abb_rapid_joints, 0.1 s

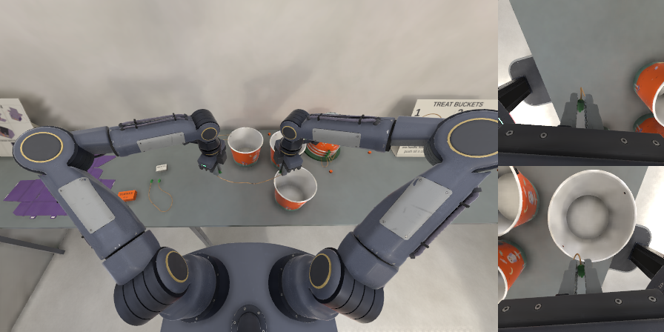R joints 21 35 51 108 -49 69 -57, 420 -127 222, 0 0 -100, -94 -34 0, 10. L joints 30 48 70 107 -62 81 -47, 421 124 221, 1 0 -100, 94 -34 1, 10. Torso joints 573. Base. Head 0 54. Camera 46 4 777, 58 0 -81, 0 -100 0
T_ROB_R: MoveAbsJ [21.0,35.3,50.5,107.6,-48.7,68.7,-57.0], vmax, fine, tool0;
T_ROB_R: g_MoveTo 10.1;
T_ROB_L: MoveAbsJ [30.0,48.3,69.9,107.3,-61.7,81.2,-46.6], vmax, fine, tool0;
T_ROB_L: g_MoveTo 10.2;
Set_torso [573.0];
Set_base [0.0,0.0,0.0];
Set_head [-0.1,54.4];

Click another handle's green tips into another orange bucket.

T_ROB_R: MoveAbsJ [21.0,35.3,50.6,107.6,-48.7,68.6,-57.1], vmax, fine, tool0;
T_ROB_R: g_MoveTo 0.0;
T_ROB_L: MoveAbsJ [29.9,48.3,69.9,107.3,-61.8,81.2,-46.6], vmax, fine, tool0;
T_ROB_L: g_MoveTo 0.0;
Set_base [0.0,-50.0,0.3];
